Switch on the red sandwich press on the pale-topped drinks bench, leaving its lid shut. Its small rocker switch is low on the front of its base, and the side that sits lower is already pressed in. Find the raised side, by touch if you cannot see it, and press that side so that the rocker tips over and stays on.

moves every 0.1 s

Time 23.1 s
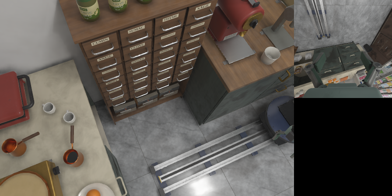C567 R661773302485591462544471415096e689732334

R500500500500500500460
R498500499499505498460
R495501497497512496460
R491501494494522492460
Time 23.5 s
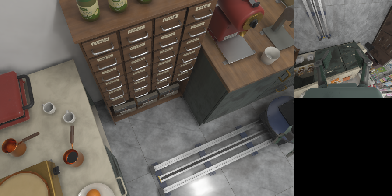C567 R660773301485591461539469413070e688732334

R488502492491532488460
R485502491489539485460
R484502490488543484461
R483501490488543483500
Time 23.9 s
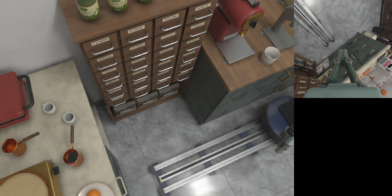C567 R656774298482589458495456410000e685734333

R483501490488543482500
R483502490487542482500
R483502490487542482500
R483502490486542482500
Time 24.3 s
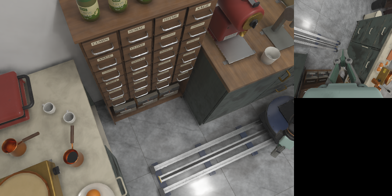C567 R649774294479586454438452438000e682735331

R483502491486542481500
R483502491485541481500
R483502491485541481500
R483501491484541481500
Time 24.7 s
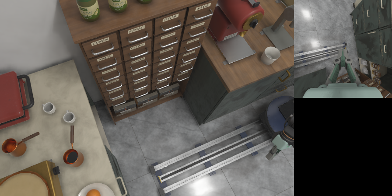C567 R643775291475584451408463485000e678737330

R483502491484540480500
R483502491483540479500
R482502491483540479500
R482502491483539479500
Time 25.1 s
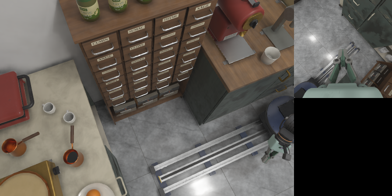C567 R637776288471581448407489535000e674739328

R482502492483539479500
R483502492482538479500
R483502492481539478500
R483502492481538478500
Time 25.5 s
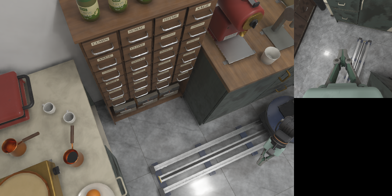C567 R632776285468578446429518568000e671741327

R482502493481538478500
R482502493480537478500
R482502493480537478500
R482502493479536477500
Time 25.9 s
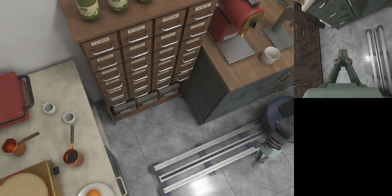C567 R625777282463574444480553583000e667743325

R482502493479536477500
R483502494479534478500
R485502495481530481500
R489501496485524485500
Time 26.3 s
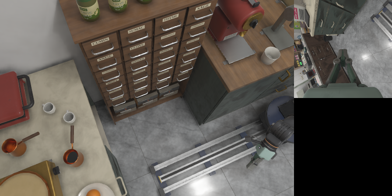C567 R619778280459571442526570567000e663745324

R492500497489517489500
R495500498493511493500
R497500499496506496500
hold
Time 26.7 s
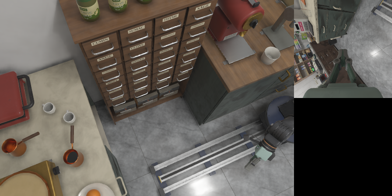C567 R617778279457569442541572556000e662746323

hold
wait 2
B503500499
B507500496
B512500494
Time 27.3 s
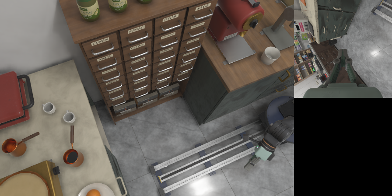C567 R617778279457569442541572556000e661746324

B517500491
B522500489
B527501486
B531501484
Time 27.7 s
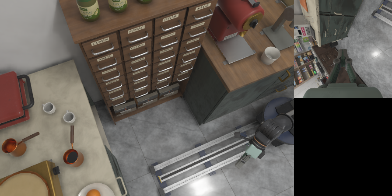C567 R604778282455569443543572555000e651746325

B536501482
B540502479
B545503477
B549503475
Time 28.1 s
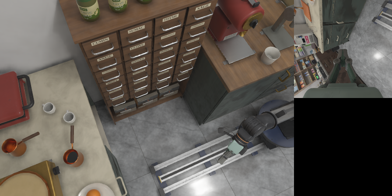C567 R583778288452569446546572552000e632746328

B553505474
B557507472
B560508470
B563509468
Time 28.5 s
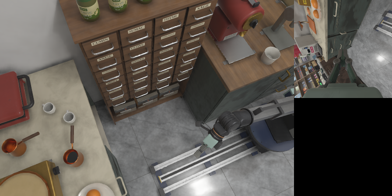C567 R554778296448569450550572548000e606746332

B566512467
B569514466
B571516465
B572518464
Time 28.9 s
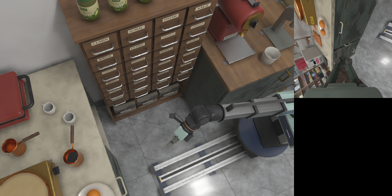C567 R520778306444569455554572543000e575746337

B574520463
B575522463
B575525462
B574528462
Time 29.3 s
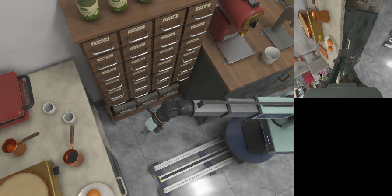C567 R485778318439569461559572537000e543746343

B573530462
B573531463
B571532463
B569534463
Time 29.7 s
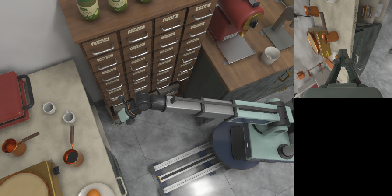C567 R455778329436569467562572531000e512746349

B567535463
B565536464
B561537465
B558537467
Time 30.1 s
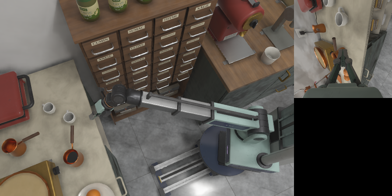C567 R423778343432569475565572524000e485746355

R500500500 B555536468
B551536469
B547535471
B544534473
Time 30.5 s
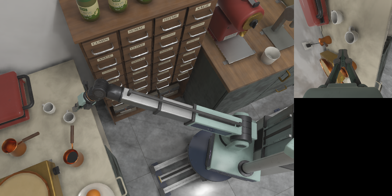C567 R400778354431569481567572518000e463746360

B540532475
B536530476
B532528478
B528526481
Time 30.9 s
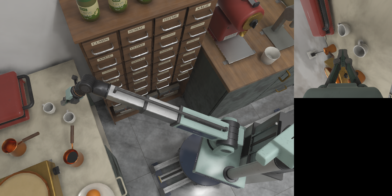C567 R384778362429569486568572513000e448746364

B525523483
B521520485
B517517487
B513513491
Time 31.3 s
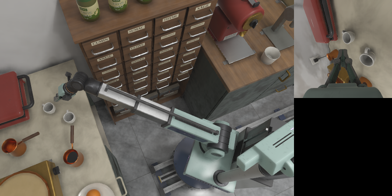C567 R376778367429569489569572511000e438746366

B510510493
B507507495
hold
B505505495
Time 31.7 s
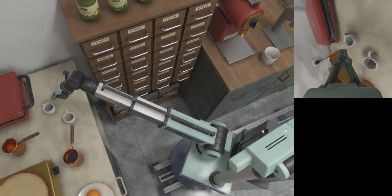C567 R372778369429569490569572509000e435746367

B513514487
B525527476
B535537467
B539543461
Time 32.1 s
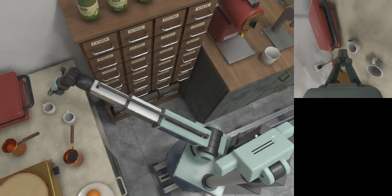C567 R364778377428569495569572505000e427746372

B538544460
B533541464
B525533472
B515522482
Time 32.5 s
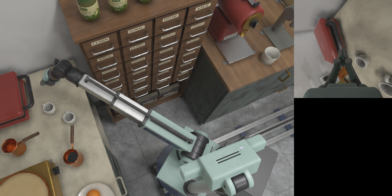C567 R352778392428570502569572498000e414746380

hold
hold
hold
hold
